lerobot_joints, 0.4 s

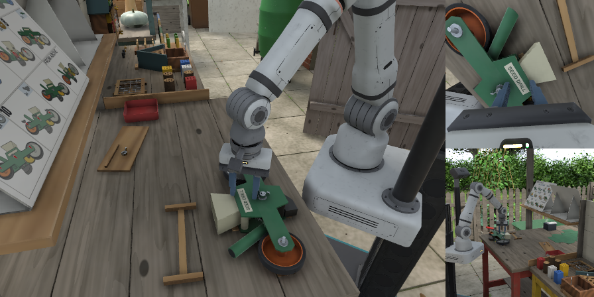R joints -62 18 119 0 44 -46, 268 387 77, 0 0 -100, 96 29 0, 42. Torso joints 453. Base. Camera 51 865 568, 41 -71 -57, -87 -50 0
{"j1.pos": -61.6, "j2.pos": 17.6, "j3.pos": 118.9, "j4.pos": 0.2, "j5.pos": 43.7, "j6.pos": -45.5, "grip.pos": 38, "t1.pos": 452.9, "forward.pos": 0.0, "left.pos": 0.0, "turn_left.pos": 0.0}

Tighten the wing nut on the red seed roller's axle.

{"j1.pos": -61.3, "j2.pos": 13.9, "j3.pos": 124.6, "j4.pos": 0.0, "j5.pos": 41.9, "j6.pos": -55.3, "grip.pos": 38, "t1.pos": 452.8, "forward.pos": 0.2, "left.pos": 0.0, "turn_left.pos": 0.0}
